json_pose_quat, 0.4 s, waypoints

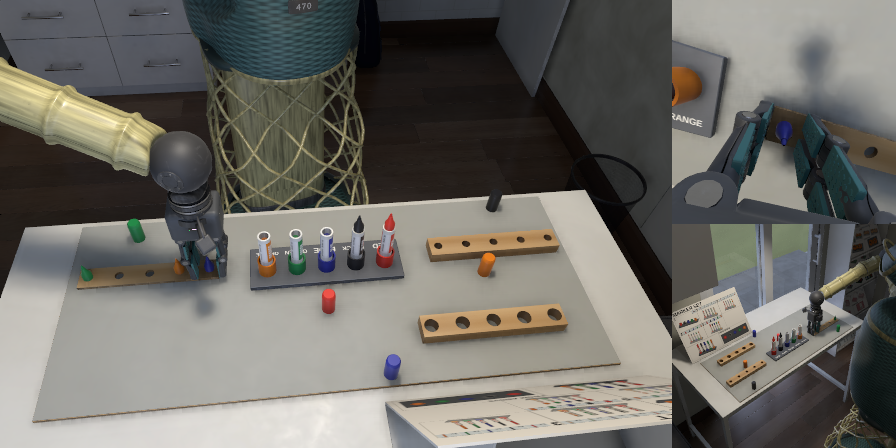R 580 -288 35, 1 0 -100, -20 -98 -1, 35. Camera 1171 -267 781, -61 22 -76, 32 95 2
{"arm": {"position": [0.580, -0.288, 0.035], "rotation": [0.003, -0.995, 0.102, -0.004], "gripper": 0.035}}

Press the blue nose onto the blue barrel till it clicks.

{"arm": {"rotation": [-0.002, -0.995, 0.101, -0.002], "gripper": 0.000}}
